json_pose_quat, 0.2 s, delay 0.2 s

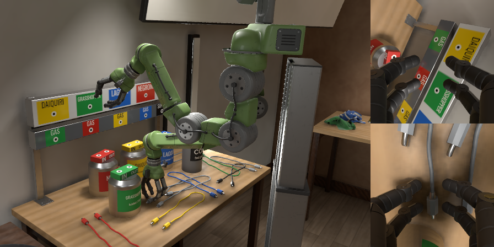R 439 -48 26, 0 1 -100, -93 36 0, 26, tips 18 -21 146, 18 21 146, -18 21 146, -18 -21 147. L 608 62 471, 72 -3 -69, 69 12 71, 33, tips 18 25 147, 18 -25 146, -18 -25 146, -18 24 146. Base. Camera 39 1268 767, 19 -94 -28, -98 -21 4
{"right": {"position": [0.439, -0.048, 0.026], "rotation": [0.003, -0.565, 0.825, 0.004], "gripper": 0.026, "thumb": [0.018, -0.021, 0.146], "index": [0.018, 0.021, 0.146], "middle": [-0.018, 0.021, 0.146], "ring": [-0.018, -0.021, 0.147]}, "left": {"position": [0.608, 0.062, 0.471], "rotation": [0.301, 0.614, 0.686, 0.248], "gripper": 0.033, "thumb": [0.018, 0.025, 0.147], "index": [0.018, -0.025, 0.146], "middle": [-0.018, -0.025, 0.146], "ring": [-0.018, 0.024, 0.146]}, "base": [0.000, 0.000, 0.000]}

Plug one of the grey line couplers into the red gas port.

{"right": {"position": [0.439, -0.048, 0.019], "index": [0.018, 0.021, 0.147], "middle": [-0.018, 0.021, 0.147]}, "left": {"gripper": 0.034, "ring": [-0.018, 0.025, 0.146]}}
